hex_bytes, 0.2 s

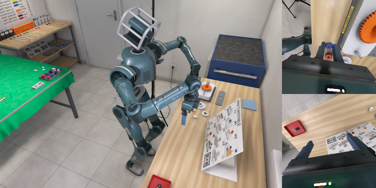R 225 721 728, 0 100 0, 51 0 86, 110. L 401 970 1305, 0 100 0, 88 0 -47, 25. Base. Camera 1037, -2 61 79, 100 3 0

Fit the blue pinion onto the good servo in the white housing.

800800800800800800000A0188F735800800800DCB800800800
